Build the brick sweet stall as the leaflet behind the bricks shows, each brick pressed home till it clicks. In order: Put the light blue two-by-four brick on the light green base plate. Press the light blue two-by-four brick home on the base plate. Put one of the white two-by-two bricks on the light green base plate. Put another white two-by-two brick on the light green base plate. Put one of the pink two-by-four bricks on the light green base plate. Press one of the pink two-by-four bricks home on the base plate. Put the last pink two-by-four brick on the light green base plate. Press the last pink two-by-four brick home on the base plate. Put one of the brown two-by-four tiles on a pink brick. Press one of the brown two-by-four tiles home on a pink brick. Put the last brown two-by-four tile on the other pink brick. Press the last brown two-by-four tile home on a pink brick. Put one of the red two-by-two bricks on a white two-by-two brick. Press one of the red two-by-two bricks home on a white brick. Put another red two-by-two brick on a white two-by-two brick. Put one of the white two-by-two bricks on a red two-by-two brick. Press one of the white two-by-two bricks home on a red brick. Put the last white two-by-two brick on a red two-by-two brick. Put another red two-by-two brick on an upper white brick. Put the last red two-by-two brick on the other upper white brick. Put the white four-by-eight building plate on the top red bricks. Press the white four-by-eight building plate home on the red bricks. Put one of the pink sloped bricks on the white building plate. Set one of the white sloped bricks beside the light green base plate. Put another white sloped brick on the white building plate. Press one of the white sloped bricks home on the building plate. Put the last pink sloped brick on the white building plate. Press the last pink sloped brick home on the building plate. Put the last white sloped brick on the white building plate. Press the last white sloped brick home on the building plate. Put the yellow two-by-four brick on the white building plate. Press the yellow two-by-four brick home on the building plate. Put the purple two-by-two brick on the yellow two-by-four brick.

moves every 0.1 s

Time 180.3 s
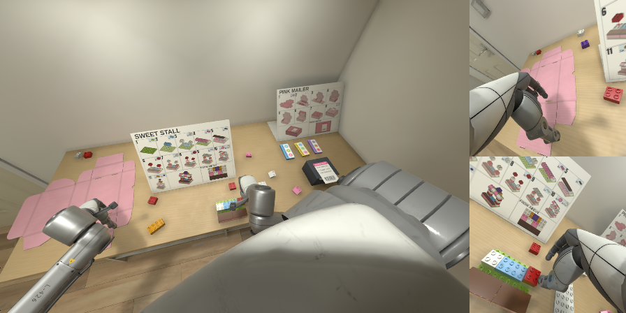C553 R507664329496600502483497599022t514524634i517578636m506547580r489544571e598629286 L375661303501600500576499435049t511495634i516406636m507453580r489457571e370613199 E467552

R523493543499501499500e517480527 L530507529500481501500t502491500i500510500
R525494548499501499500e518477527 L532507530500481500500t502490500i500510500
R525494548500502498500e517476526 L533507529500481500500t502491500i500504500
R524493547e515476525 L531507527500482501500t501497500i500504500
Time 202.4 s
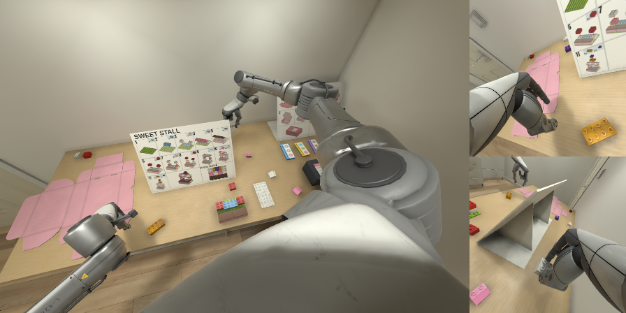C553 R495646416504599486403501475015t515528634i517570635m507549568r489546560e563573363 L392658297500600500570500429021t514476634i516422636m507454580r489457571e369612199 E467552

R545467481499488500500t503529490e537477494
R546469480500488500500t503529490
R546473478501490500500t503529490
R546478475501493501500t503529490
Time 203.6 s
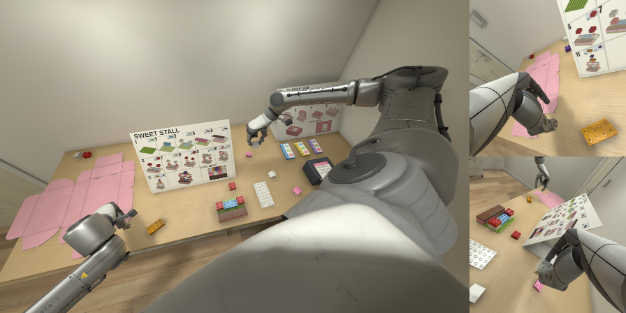C553 R520645381502600496402501482015t515528634i517570635m507549568r489546560e606555344 L392658297500600500570500429021t514476634i516422636m507454580r489457571e369612200 E467552

R471513450502501501500t502529490
R470511451t502529490
R469510451501499502500t502529490
R469509450501498502500t502529490
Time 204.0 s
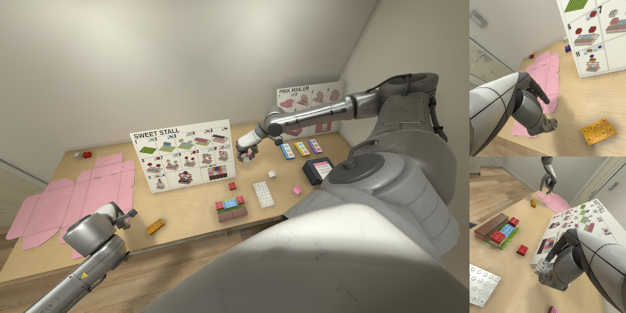C553 R508650361501600498401501483015t515528634i517570635m507549568r489546560e605560344 L392658298500600500570500429021t514476634i516422636m507454580r489457571e369612200 E467552

R470509450502497501500t502529490
R470508451t502529490
R469508452501498501500t502529490
R469508453501497501500t502529490
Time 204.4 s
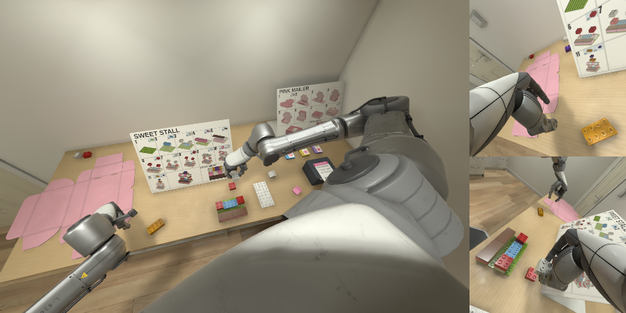C553 R495654342501600500402500480015t515528634i517570635m507549568r489546560e602576343 L392658298500600500570500429021t514476634i516422636m507454580r489457571e369612200 E467552

R470509453501497501500t502529490
R472509455501497501500t502529490
R476508461t502529490
R480508467t502529490
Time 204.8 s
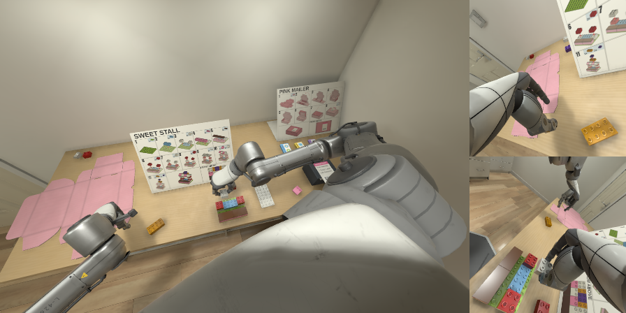C553 R484658324500600501403500476015t515528634i517570635m507549568r489546560e594595340 L392658298500600500570500429021t514476634i516422636m507454580r489457571e369612200 E467552

R488510478500499500500t502529490
R494512488499499500500t502529490
R499509496t502529490
R500503498t502529490
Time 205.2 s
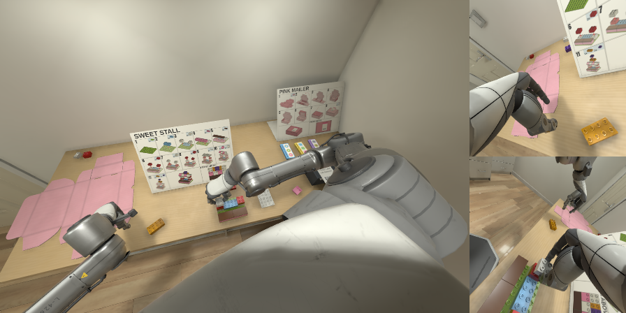C553 R480662318500600500403500475015t515528634i517570635m507549568r489546560e590602337 L392658298500600500570500429021t514476634i516422636m507454580r489457571e369612200 E467552

Rt502529490
Rt502529490
Rt502529490
Rt502529490
R500500500t502529490
Rt502529490
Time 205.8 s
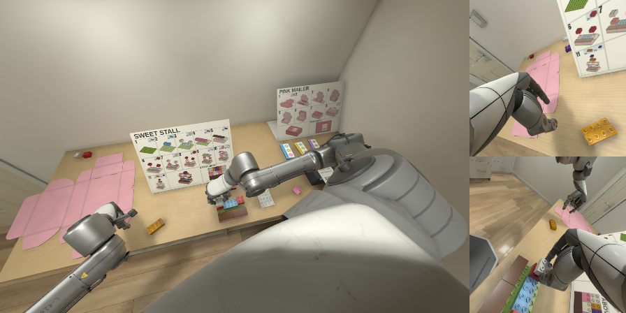C553 R480662318500600500403500475015t515528634i517570635m507549568r489546560e590602337 L392658298500600500570500429021t514476634i516422636m507454580r489457571e369612200 E467552

Rt502529490
R501499500t502529490
Rt502529490
Rt502529490
R500501499t502529490
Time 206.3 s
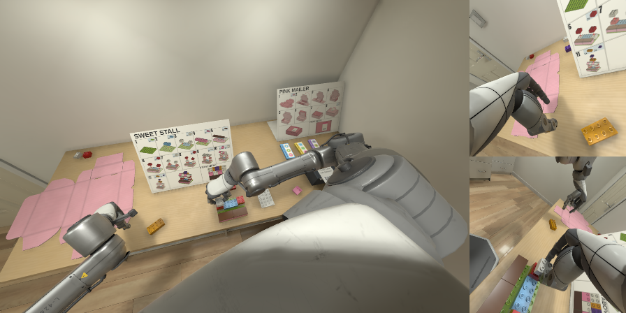C553 R480662318500600500403500475015t515528634i517570635m507549568r489546560e590602337 L392658298500600500570500429021t514476634i516422636m507454580r489457571e369612200 E467552

R499503498501500499500t502529490
R499505498t502529490
R500506499t502529490
R501506499t502529490
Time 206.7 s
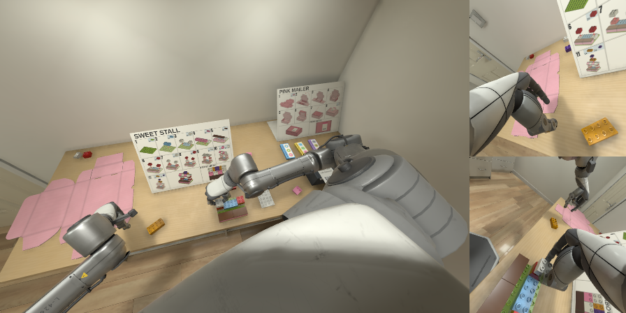C553 R480665318501600501403501475015t515528634i517570635m507549568r489546560e589604337 L392658298500600500570500429021t514476634i516422636m507454580r489457571e369612200 E467552

R501504499t502529490
Rt502529490
R500500498t502529490
Rt502529490
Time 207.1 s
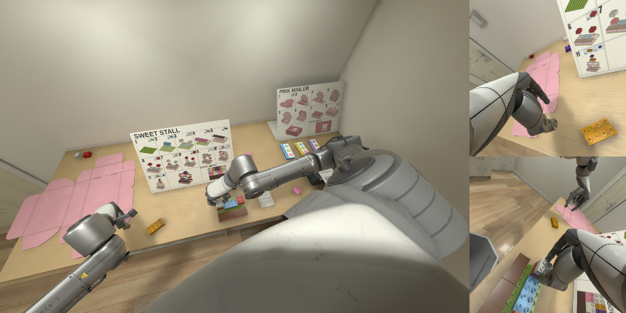C553 R480666318501600501403501475015t515528634i517570635m507549568r489546560e589604336 L392658298500600500570500429021t514476634i516422636m507454580r489457571e369612200 E467552

R501500498t502529490
R502500499t502529490
R502500501t502529490
R501500502t502529490
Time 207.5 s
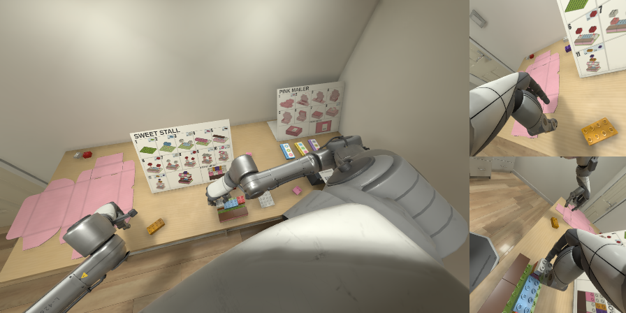C553 R480666318501600501403501475015t515528634i517570635m507549568r489546560e590604336 L392658298500600500570500429021t514476634i516422636m507454580r489457571e369612200 E467552

R499500502t502529490
R498500500t502529489
R498500498t501529489
R499500496t501529489
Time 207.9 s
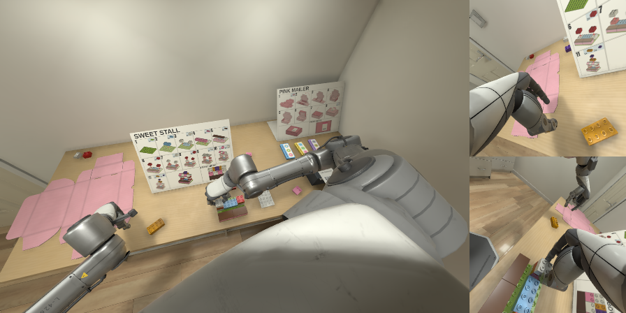C553 R479666318501600501403501475014t515528633i517570635m507549568r489546560e589604336 L392658298500600500570500429021t514476634i516422636m507454580r489457571e369612200 E467552

R501500495t501529490
R502500497t501529490
R502500500t501529490
R501501501t501529490
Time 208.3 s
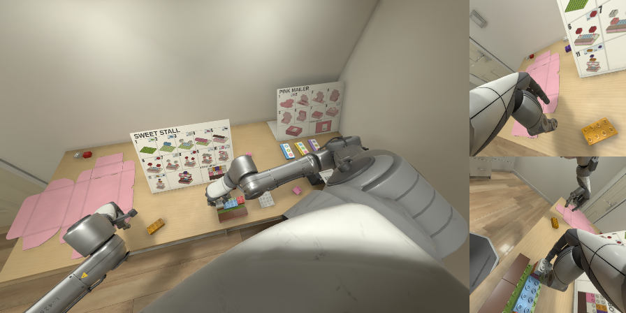C553 R480666318501600501403501475014t515528633i517570635m507549568r489546560e589605336 L392658298500600500570500429021t514476634i516422636m507454580r489457571e369612200 E467552

R501502501t501529490
R501504500t501529490
R502506500t501529490
R502506500t501529490
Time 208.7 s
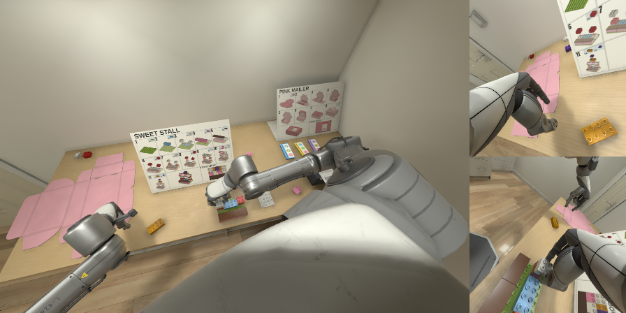C553 R480667318500600501403500475014t515529633i517570635m507549568r489546560e589605336 L392658298500600500570500429021t514476634i516422636m507454580r489457571e369612200 E467552

Rt501529490
R502504499t501529490
R502504498t501529490
Rt501529490
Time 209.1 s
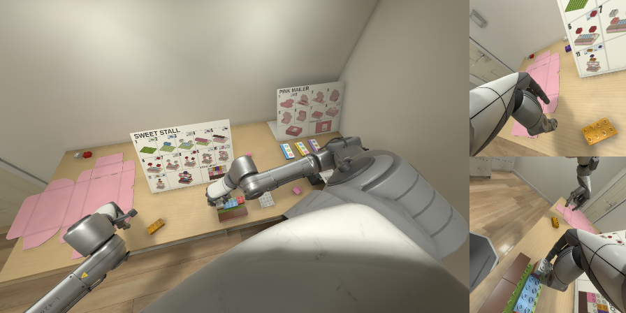C553 R480667318500600501403500475014t515529633i517570635m507549568r489546560e589605336 L392658298500600500570500429021t514476634i516422636m507454580r489457571e369612200 E467552

R501504501t501529490
R501502502t501529490
R501500501t501529490
R501499500t501529490
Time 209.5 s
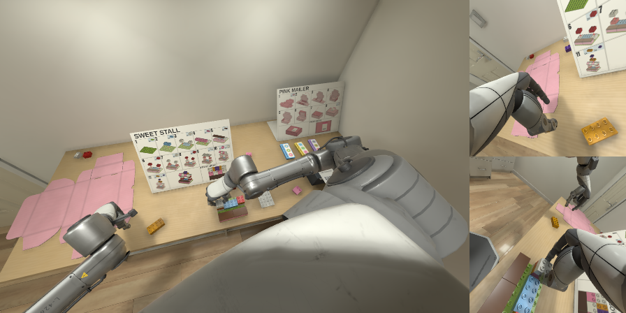C553 R480667318501600500403501475014t515528633i517570635m507549568r489546560e589604336 L392658298500600500570500429021t514476634i516422636m507454580r489457571e369612200 E467552

Rt501529490
Rt501529490
Rt501529490
Rt501529490
Rt501529490
Rt501529490
R501501499500499500500t501529490
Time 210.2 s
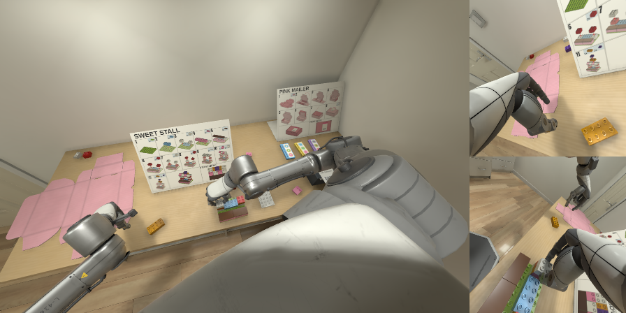C553 R480667318501600500403501475014t515528633i517570635m507549568r489546560e589604336 L392658298500600500570500429021t514476634i516422636m507454580r489457571e369612200 E467552

R501503499t501529490
R501504499t501529490
Rt501529490
R502504498500500499500t501529490
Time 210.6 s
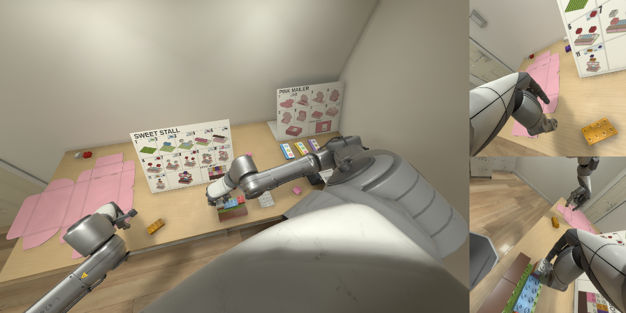C553 R480667318500600501403500474014t515529633i517570635m507549568r489546560e589604336 L392658298500600500570500429021t514476634i516422636m507454580r489457571e369612200 E467552

R502503497t501529490
R502503498t501529490
R501503501t501529490
R500502501t501529490
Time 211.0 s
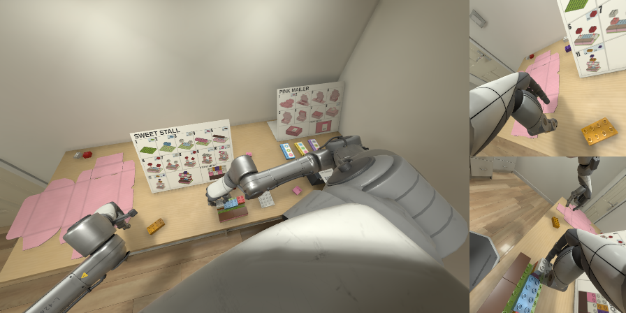C553 R480667318501600501403501474014t515529633i517570635m507549568r489546560e589604336 L392658298500600500570500429021t514476634i516422636m507454580r489457571e369612200 E467552

R500500500t501529490
R500499499t500529490
Rt500529490
Rt500529490
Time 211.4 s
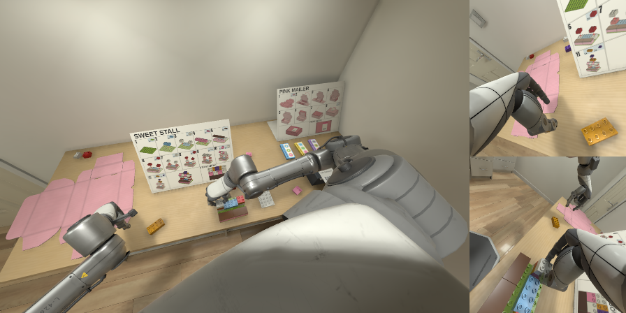C553 R480667318501600501403501474014t515528633i517570635m507549568r489546560e589604336 L392658298500600500570500429021t514476634i516422636m507454580r489457571e369612200 E467552

R501499499t500529490
Rt500529490
Rt500515496i502485496
Rt500499500i500499500
Ri500501500
hold
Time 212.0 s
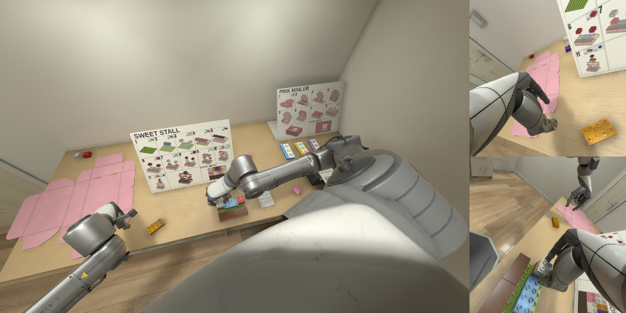C553 R480667318501600501403501474018t515526634i516572636m507549568r489546560e589604336 L392658298500600500570500429021t514476634i516422636m507454580r489457571e369612200 E467552

Rt500500499i500501500
hold
Rt499496500i500505500m500500501
Ri500506500m500499506r500498505
Rt500498501i500505500m500498508r500497507
Rt500501501i500502500m500498508r500497507
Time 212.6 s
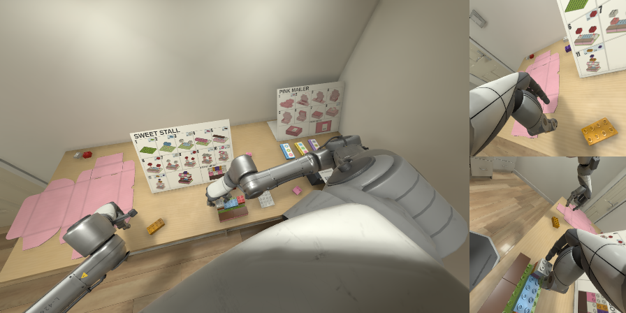C553 R480667318501600501403501474024t514522634i516577636m507547573r489544564e589604336 L392658298500600500570500429021t514476634i516422636m507454580r489457571e369612200 E467552

R500495499m500500506r500499506 L497499500500502500500t499503500i500497500
R500486499i500499500m500500502r500500504 L491497501499504501500t499505500i500495500
R504481503m500500502 L482495503499508502500
R511480511m500500502r500500502 L474494504499511502500e482473495
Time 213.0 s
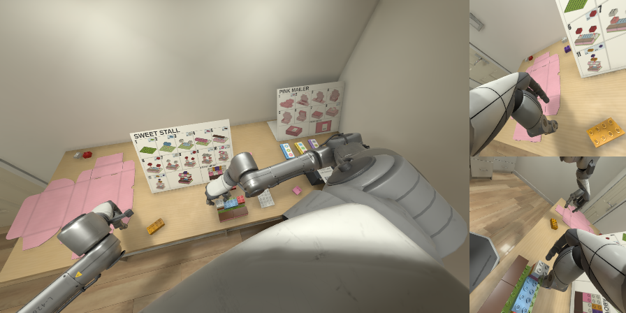C553 R480662318501600501403501474022t514524634i516577636m507547578r489543570e590602338 L388657298498600499566500424028t514480634i516418636m507453580r489457571e366608199 E467552

R521485521r500500501 L468493505498514502500
R531490531m500501502 L463491506498516503500
R537494538 L460490506498517503500
R539495540 L459490506499518503500
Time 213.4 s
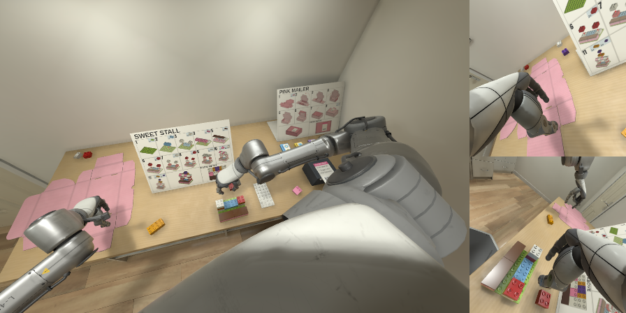C553 R492658330501600501403501474022t514524634i517577636m507547580r489543571e600585341 L373655301494600496548500412029t513481634i516417636m507453580r489457571e358595197 E467552

R539495540 L458490506499518503500
R539495540 L458490506499518504500
R537495540 L458490506499518504500
R536495538 L458491506499518504500
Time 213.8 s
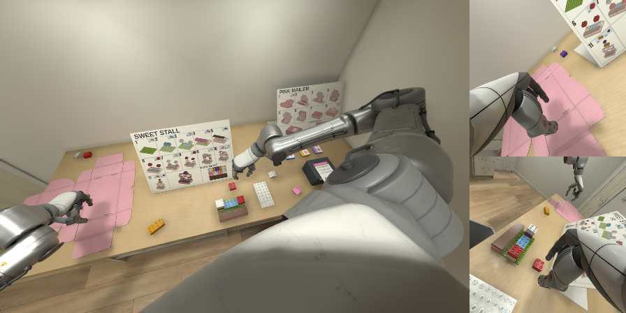C553 R506657345501600501403501474022t514524634i517577636m507547580r489543571e607565342 L358651304489599496526499404029t513481634i516417636m507453580r489457571e352581196 E467552

R533495534 L457491506500518504500
R529496529 L458490506500518504500e490466511
R524497523 L458490506500519504500e491467514
R518497517 L458490506501518504500e492468518
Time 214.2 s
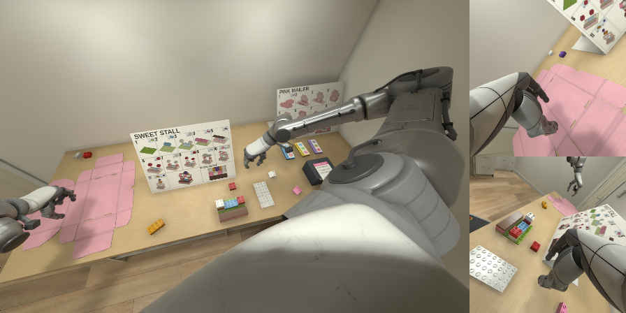C553 R519655360501600501403501474022t514524634i517577636m507547580r489543571e609554341 L338648307482598499497499400029t513481634i516417636m507453580r489457571e348567199 E467552

R512498511 L459491505501518504500e494471520
L457489505501518504500e495474525
L458490505501518504500
L461490505501517504500
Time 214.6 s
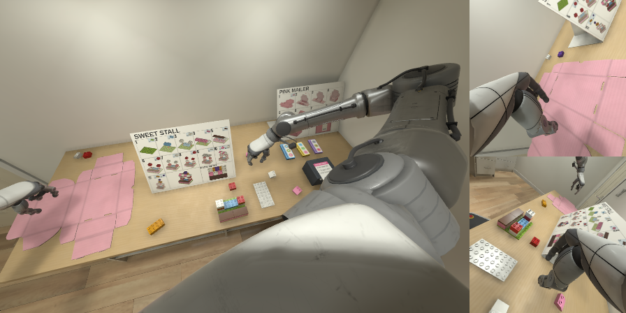C553 R522654363501600500403501474022t514524634i517577636m507547580r489543571e610552341 L319644310477597506472500404029t513481634i516417636m507453580r489457571e346557207 E467552

L466491505501516504500
L471493504501514503500
L477495503501511502500
L482495502500509502500
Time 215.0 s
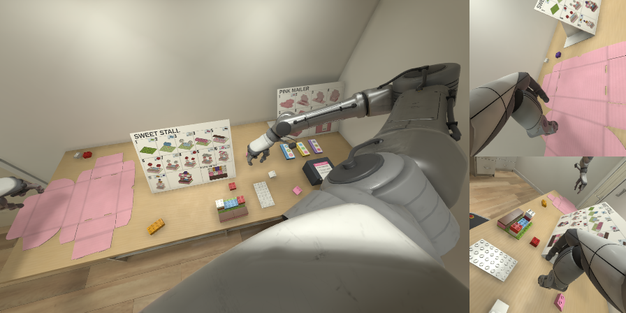C553 R523654363501600501403501474022t514524634i517577636m507547580r489543571e610552340 L307641312475596513453500412029t513481634i516417636m507453580r489457571e347561214 E467552

L488496501500506502500
hold
hold
hold
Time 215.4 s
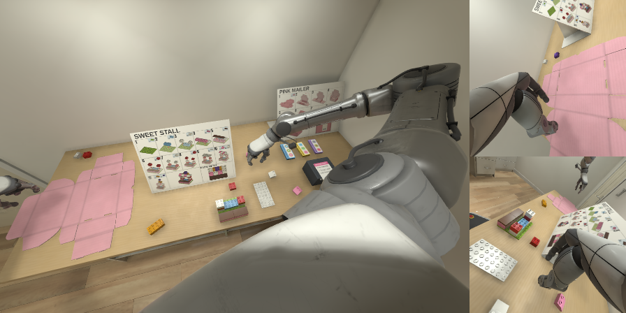C553 R523654362501600500403501474022t514524634i517577636m507547580r489543571e610552340 L303640313475596515449499414029t513481634i516417636m507453580r489457571e348563217 E467552

hold
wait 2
L502499499
hold
hold
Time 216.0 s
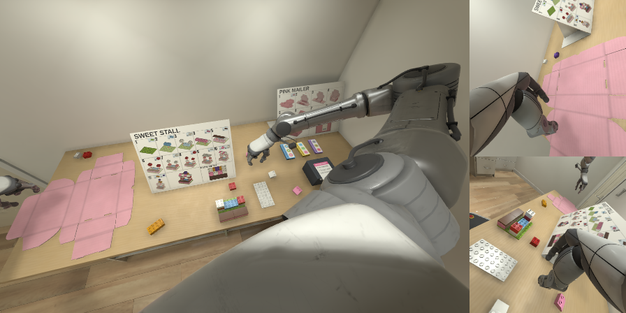C553 R523654363501600500403501474022t514524634i517577636m507547580r489543571e610552340 L304640313474596514449499414029t513481634i516417636m507453580r489457571e347562217 E467552

hold
B500502498
B499507492
B497515482
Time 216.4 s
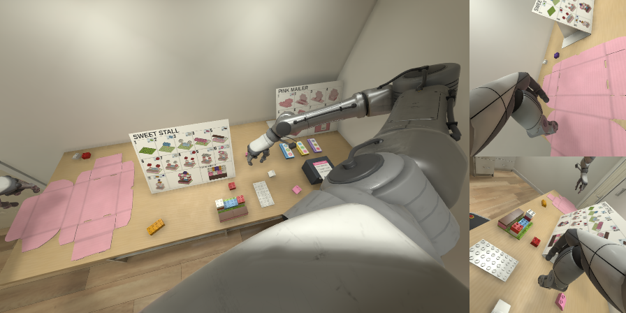C553 R522655362501600500403501474022t514524634i517577636m507547580r489543571e609552341 L303640312474596514449499414029t513481634i516417636m507453580r489457571e347562216 E467552

B496524472
L499499497 B495533462
B495541454
B494548445
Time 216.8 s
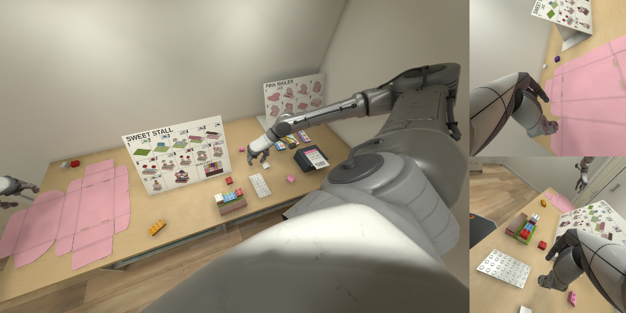C553 R522654362501600500403501474022t514524634i517577636m507547580r489543571e609552344 L303640312474596514449499414029t513481634i516417636m507453580r489457571e349562215 E467552

B494554438
B494559432
B493564426
B493567422
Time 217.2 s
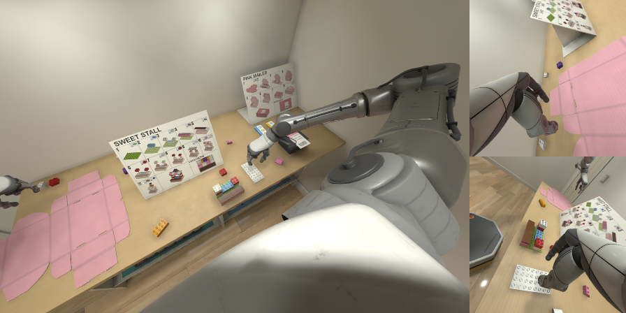C553 R522654363501600500403501474022t514524634i517577636m507547580r489543571e608552346 L303640313474596514449499414029t513481634i516417636m507453580r489457571e350562215 E467552

B493571417
B493573416
B493574415
B493574415
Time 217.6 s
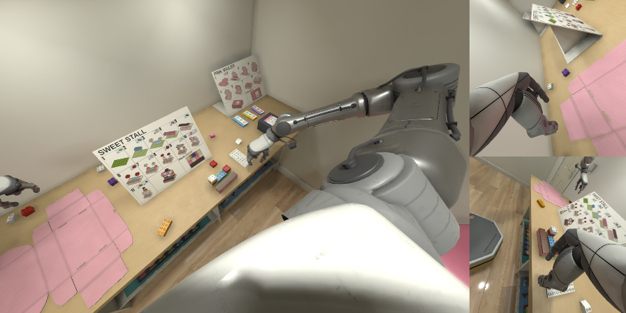C553 R522654363501600501403501474022t514524634i517577636m507547580r489543571e609553347 L303640313474596514449499414029t513481634i516417636m507453580r489457571e350563215 E467552

B493573416
B493571418
B493568422
B494564426
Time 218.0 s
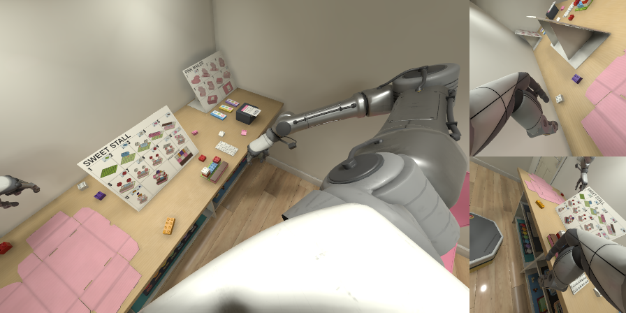C553 R522654363501600501403501474022t514524634i517577636m507547580r489543571e609553346 L303640313475596514449499414029t513481634i516417636m507453580r489457571e350563216 E467552

B494558432
B494552439
B494546447
B495539455
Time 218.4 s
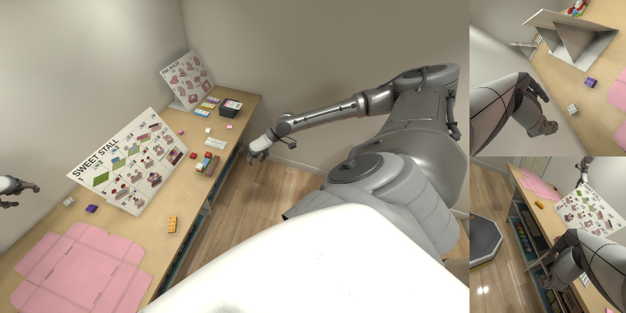C553 R523654363501600501403501474022t514524634i517577636m507547580r489543571e610553344 L304640313475596514449499414029t513481634i516417636m507453580r489457571e349563216 E467552

B496531464
B497523474
B497515483
hold
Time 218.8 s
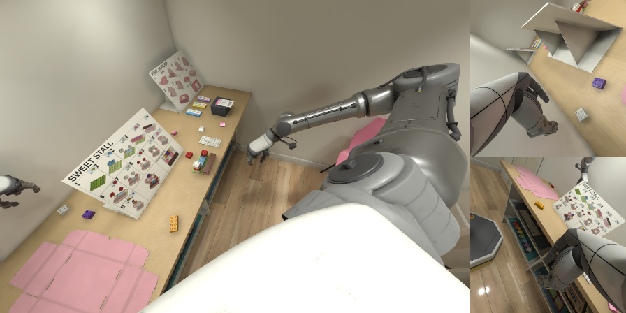C553 R523654363501600501403501474022t514524634i517577636m507547580r489543571e610552341 L304640313475596514449499414029t513481634i516417636m507453580r489457571e348563217 E467552

hold
hold
hold
hold
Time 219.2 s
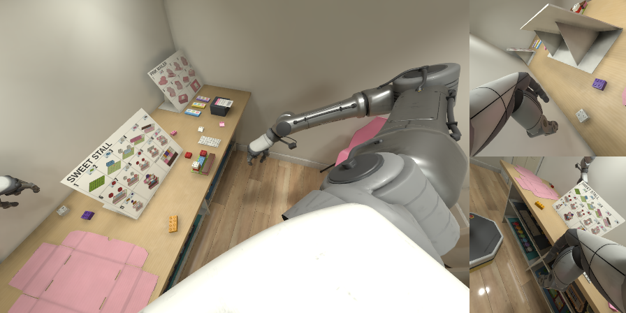C553 R522654362501600500403501474022t514524634i517577636m507547580r489543571e609552340 L303640313474596514449499414029t513481634i516417636m507453580r489457571e347562217 E467552

hold
hold
hold
hold
hold
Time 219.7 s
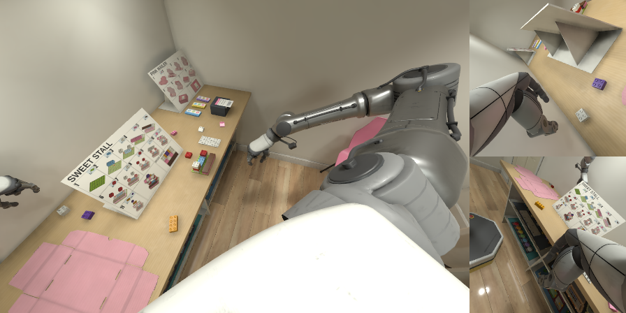C553 R523654363501600500403501474022t514524634i517577636m507547580r489543571e610552340 L304640313474596514449499414029t513481634i516417636m507453580r489457571e347562217 E467552

R500503499e499506501 L501503499e500506504
R500510499e499513501 L501510499e500513504
R500518499e499521501 L501518499e501521503
R501524499e498525502 L500524499e501525505
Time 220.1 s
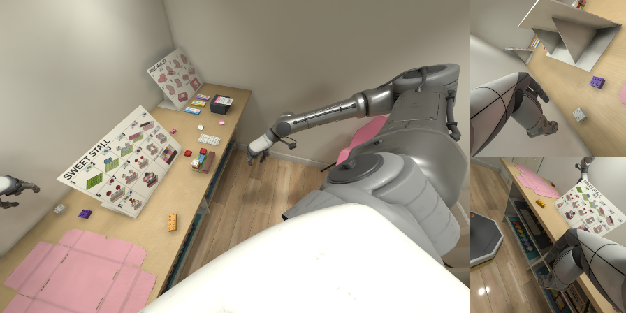C553 R522655363501600500403501474022t514524634i517577636m507547580r489543571e610552341 L304641313474596514449499414029t513481634i516417636m507453580r489457571e347562217 E467552

R501527499e498527502 L501526499e501527505
R500524499e498525502 L501523499e501525504
R500518499e499521501 L500518499e501521503
R500517499e499521501 L500518498e500520503
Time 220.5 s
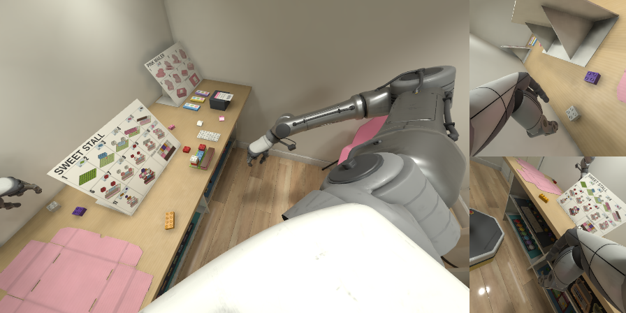C553 R523656362501600500403501474022t514524634i517577636m507547580r489543571e609553341 L304642313475596514449499414029t513481634i516417636m507453580r489457571e348563217 E467552

R501520499e499523501 L501520499e500523503
R500523499e499525501 L501522499e501525503
R500520500e499523501 L501520500e501523504
R500518499e499520501 L500517499e500520503
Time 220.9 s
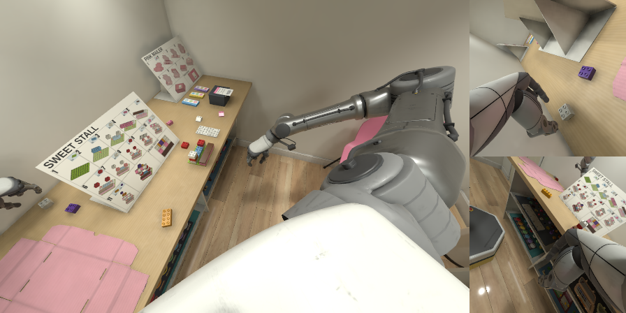C553 R522656363501600500403501474022t514524634i517577636m507547580r489543571e609553341 L304642313474596514449499414029t513481634i516417636m507453580r489457571e348563217 E467552

R501514499e500518500 L501513499e499519502
R501507499 L501507499
L501500499
hold
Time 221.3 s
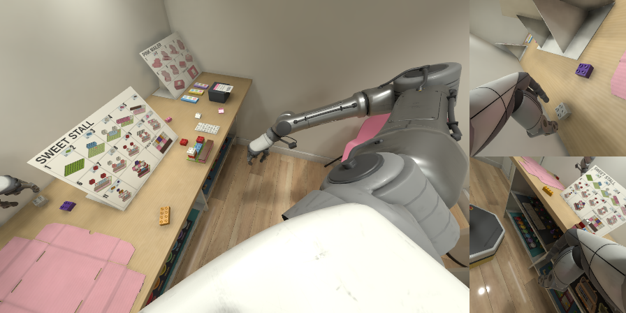C553 R523654363501600501403501474022t514524634i517577636m507547580r489543571e610552340 L304640313474596514449499414029t513481634i516417636m507453580r489457571e347562217 E467552

L501500499
hold
R500500499
R500500499 E514496
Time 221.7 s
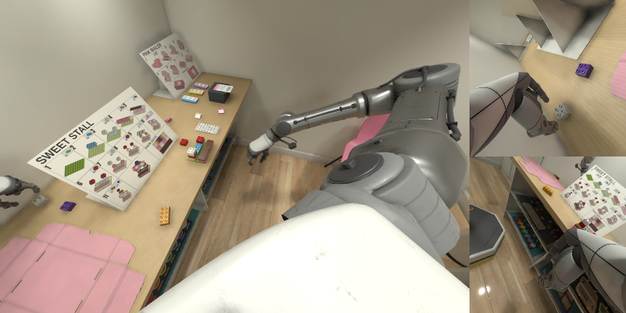C553 R523654362501600500403501474022t514524634i517577636m507547580r489543571e610552340 L304640313474596514449499414029t513481634i516417636m507453580r489457571e347563217 E467552

E541488
E576477
E606468
E622463
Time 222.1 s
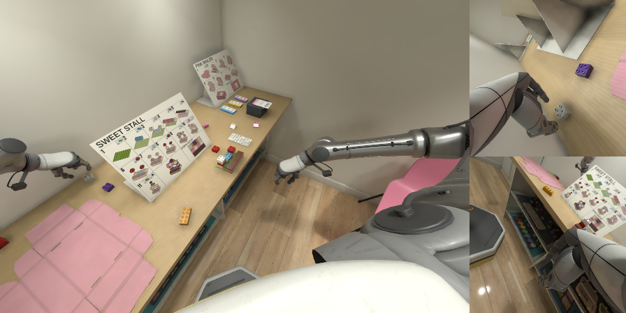C547 R560656347501600500400501505022t514524634i517577636m507547580r489543571e637554300 L336642366480596521425499434029t513481634i516417636m507453580r489457571e349564262 E485547

E620464
E599470
E565481
hold
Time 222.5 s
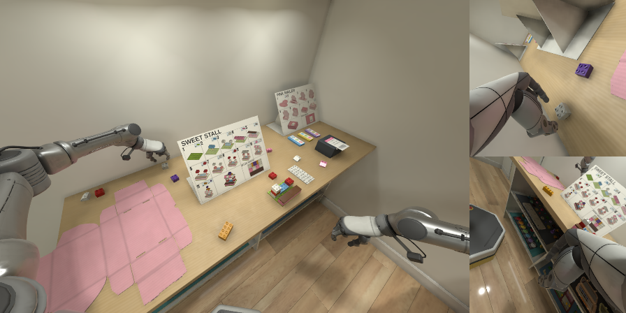C541 R600658312501600500410501543022t514524634i517577636m507547580r489543571e652556239 L401644416490596527405499468029t513481634i516417636m507453580r489457571e372566315 E508540

hold
hold
hold
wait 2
L503499501
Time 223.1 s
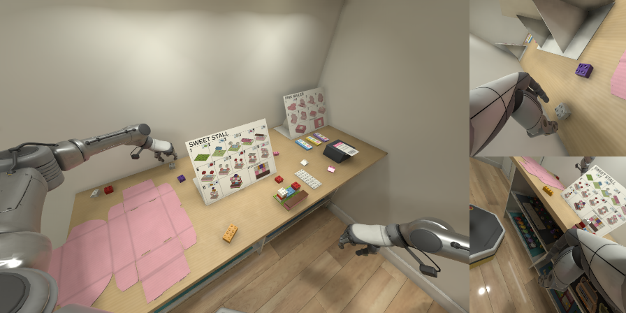C540 R602658310501600500411501545022t514524634i517577636m507547580r489543571e652556235 L406644419491596528404499470029t513481634i516417636m507453580r489457571e374566318 E509540

L505499503500501500500
L505499502
hold
hold
